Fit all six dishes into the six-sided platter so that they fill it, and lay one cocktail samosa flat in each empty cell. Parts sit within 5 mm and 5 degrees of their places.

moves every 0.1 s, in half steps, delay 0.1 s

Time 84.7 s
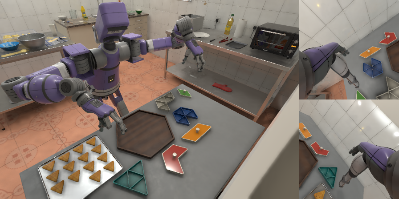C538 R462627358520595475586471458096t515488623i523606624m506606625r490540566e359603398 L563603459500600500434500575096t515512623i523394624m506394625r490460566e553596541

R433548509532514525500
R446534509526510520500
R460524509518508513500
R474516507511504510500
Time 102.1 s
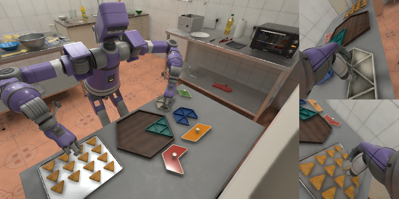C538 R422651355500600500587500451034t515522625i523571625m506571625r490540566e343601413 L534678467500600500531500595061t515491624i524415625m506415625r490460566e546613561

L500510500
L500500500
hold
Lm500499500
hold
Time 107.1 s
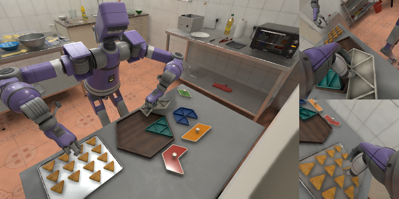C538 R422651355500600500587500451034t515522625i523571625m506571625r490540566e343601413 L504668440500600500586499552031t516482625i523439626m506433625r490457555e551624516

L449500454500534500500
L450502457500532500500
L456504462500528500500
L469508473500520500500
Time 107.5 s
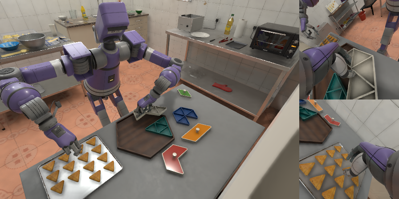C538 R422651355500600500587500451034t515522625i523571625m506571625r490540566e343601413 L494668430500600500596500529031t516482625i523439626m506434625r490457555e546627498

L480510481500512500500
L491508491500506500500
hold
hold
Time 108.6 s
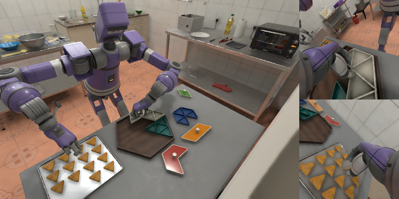C538 R422651355500600500587500451034t515522625i523571625m506571625r490540566e343601413 L490671426500600500598500520031t515482625i523439626m506434625r490457555e544628494

L496506500
L500508500
L500510500
L500512500
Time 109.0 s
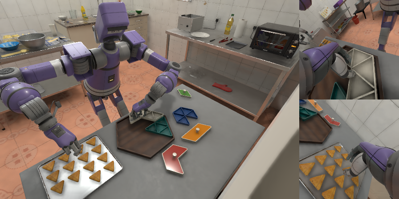C538 R422651355500600500587500451034t515522625i523571625m506571625r490540566e343601413 L489672426500600500598500520031t515482625i523439626m506434625r490457555e544629494

L500512500e501498503
L500510500
L500508500
L500512500
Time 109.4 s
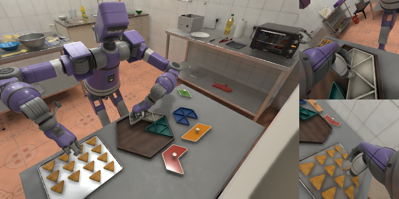C538 R422651355500600500587500451034t515522625i523571625m506571625r490540566e343601413 L489675426500600500598500521031t515482625i523439626m506434625r490457555e543629495

L500510500
L500508500
hold
hold
L500500500
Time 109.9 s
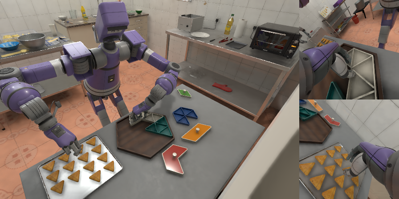C538 R422651355500600500587500451034t515522625i523571625m506571625r490540566e343601413 L489676426500600500598500520033t515484625i523439626m507433625r490457555e543630495

Lt499485498i500506499m499507498
Lt500495499i500502499m500503499
Lt500501500i500499500m500499500
L500500500t500501500m500499500
Lt500501500i500498500m500498500
Lt500502500i500497500m500498500
Lt500505500i500492500m500493500r500501502
Lt500510499i500480499m499486499r500501505
Li500484499m500489499r500503506
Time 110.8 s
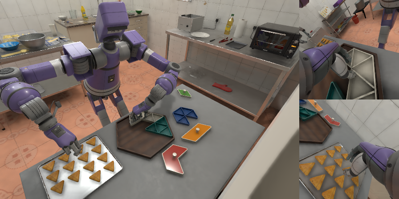C538 R422651355500600500587500451034t515522625i523571625m506571625r490540566e343601413 L489676426500600500598500520043t515488625i523432626m507427625r490458557e543630495

Lt500502500i501491500m500495500r500502506
L500498500t500497500r500501505
L500488500t500494500r500500504
L504476502500498500500i500501500
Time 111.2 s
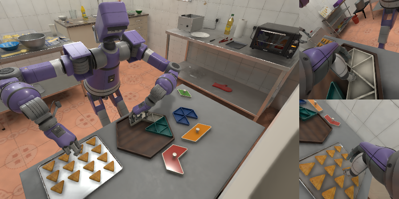C538 R422651355500600500587500451034t515522625i523571625m506571625r490540566e343601413 L489676426500600501598500520057t515491624i524419626m506419625r490460564e543629494

L522474505500490500500
L545478505500482500500
L568486507500472500500
L582494510500466500500
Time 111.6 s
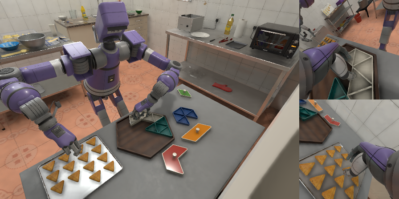C538 R422651355500600500587500451034t515522625i523571625m506571625r490540566e343601413 L496671427500600500595500530054t516488624i524419625m506419625r490460566e547627501

L586500512500464500500
L589500511500464500500e520486557
L589500511500464500500
L587500510500464500500
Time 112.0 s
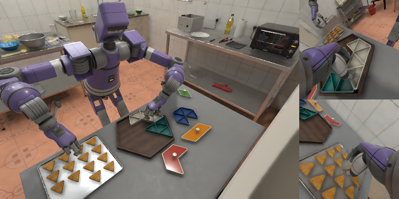C538 R422651355500600500587500451034t515522625i523571625m506571625r490540566e343601413 L515670430500600500584500554053t516488624i524419625m506419625r490460566e551625513

L589500511500464500500
L589500511500464500500
L587500510501464498500
L585500509499464497500
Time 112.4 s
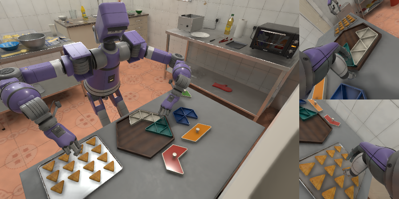C538 R422651355500600500587500451034t515522625i523571625m506571625r490540566e343601413 L534670432499600500566500575053t516488624i524419625m506419625r490460566e552623522

L586502512500464500500e503488529
L586504512500466500500e503486526
L578504510500468500500
L565506508500472500500
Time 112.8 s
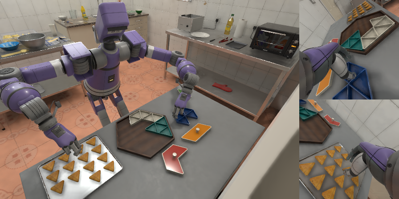C538 R422651355500600500587500451034t515522625i523571625m506571625r490540566e343601413 L552671434499600500544500590053t516488624i524419625m506419625r490460566e553621527

L550510507501480498500
L530512504499488497500
L512508499
L503502499
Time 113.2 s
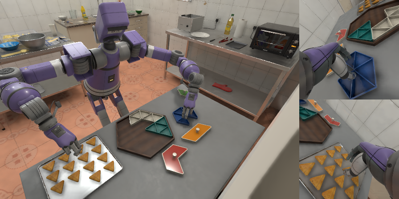C538 R422651355500600500587500451034t515522625i523571625m506571625r490540566e343601413 L561673436500600500532500595053t516488624i524419625m506419625r490460566e553622528

L500500500500500500500
hold
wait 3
L498510499
L498520499
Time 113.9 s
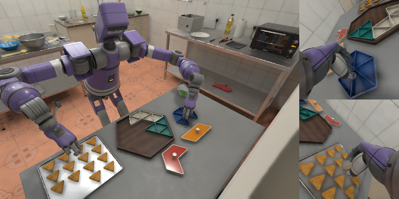C538 R422651355500600500587500451034t515522625i523571625m506571625r490540566e343601413 L562673436500600500532500595053t516488624i524419625m506419625r490460566e553622528

L500526500
L502524501
L500514500
hold
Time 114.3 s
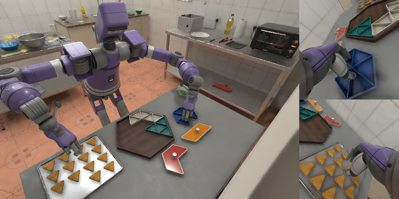C538 R422651355500600500587500451034t515522625i523571625m506571625r490540566e343601413 L562678436500600500532500595053t516488624i524419625m506419625r490460566e552624528

L500500500
Lt499497500i500503500m500503500
Lt499495500i500505500m500505500
Lt500495500i500505500m500505500
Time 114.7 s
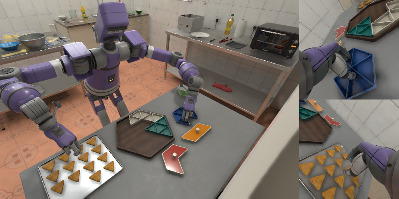C538 R422651355500600500587500451034t515522625i523571625m506571625r490540566e343601413 L561678435500600500532500595048t515485624i524422625m506422625r490460566e552624528

Lt500496500i500505500m500505500
Lt500496500i500505500m500505500
Li500505500m500505500
Lt500496500i500505500m500505500
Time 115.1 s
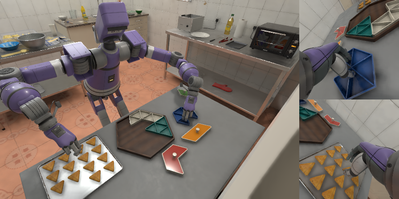C538 R422651355500600500587500451034t515522625i523571625m506571625r490540566e343601413 L561678435500600500532500595038t515481624i524429625m506428625r490460566e552624528

Lt500496500i500505500m500505500
Lt500499500i500506500m499500500
Lt500501500i500506500m500499500
Li500507500
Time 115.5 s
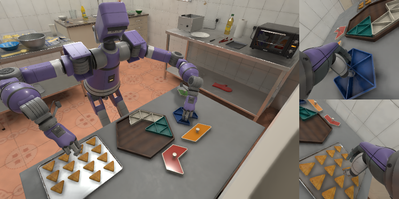C538 R422651355500600500587500451034t515522625i523571625m506571625r490540566e343601413 L561678435500600500532500595035t515481624i524433626m506429625r490460566e552624528

Li500507499
Lt500498500i500503499m500501500
Lt501491499i499503499m500504499r500500499
Lt501484497i499505498m499507498r500500497
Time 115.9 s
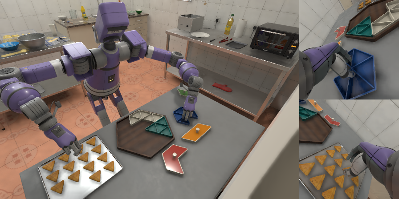C538 R422651355500600500587500451034t515522625i523571625m506571625r490540566e343601413 L561678435500600500532500595033t515482624i524437626m507430625r490460566e552624528

Lt501484497i499506498
Lt501489498r500500497
Lt501489498r500500497
hold
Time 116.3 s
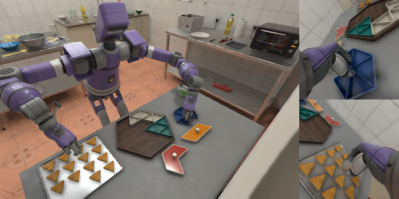C538 R422651355500600500587500451034t515522625i523571625m506571625r490540566e343601413 L561678435500600500532500595030t515479624i523437625m506431625r490460562e552624528

Lt500488498i500506499m500506498r500499497
hold
L500498500r500499497
L498488499
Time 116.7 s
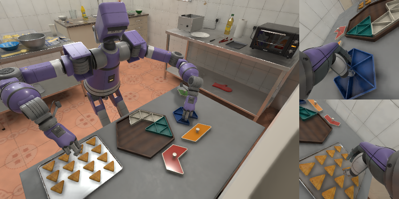C538 R422651355500600500587500451034t515522625i523571625m506571625r490540566e343601413 L561678435500600500532500595030t515480624i524438626m507431625r490459558e552624528

L493476496500496500500
L475462487500488500500i499506498m499507498r500499499
L455456477500478500500
L439464469500472500500t501486498i499507498r500499499
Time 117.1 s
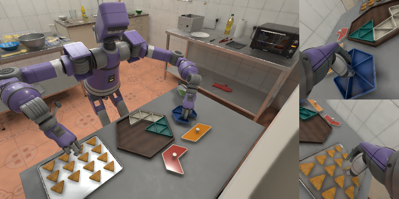C538 R422651355500600500587500451034t515522625i523571625m506571625r490540566e343601413 L556671433500600500523500597030t515480624i523438626m507431625r490458557e553621528

L430478465500468500500t501484497m499508498r500499499
L425488462502466501500t501482497i499508498e501494471
L426496465501464503500t501482496e499500462
L423498461499462502500t501482496i499509497m500509497e497508453
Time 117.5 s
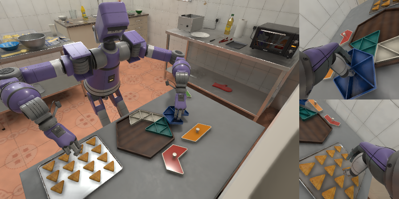C538 R422651355500600500587500451034t515522625i523571625m506571625r490540566e343601413 L541668425500600501499499600029t515479624i523438626m506431625r490457556e553620523

L422500463500462500500t501482496
L425496462500464500500
L427498463499464502500
L425498462499464502500
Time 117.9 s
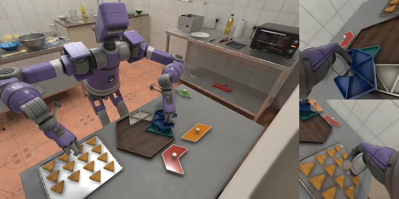C538 R422651355500600500587500451034t515522625i523571625m506571625r490540566e343601413 L525668417500600500471500596028t515479624i523439625m507432625r490457556e550624509

L423498461500464500500
L425500462500464500500
L430502465500466500500e454510414
L432504466500468500500e452508418
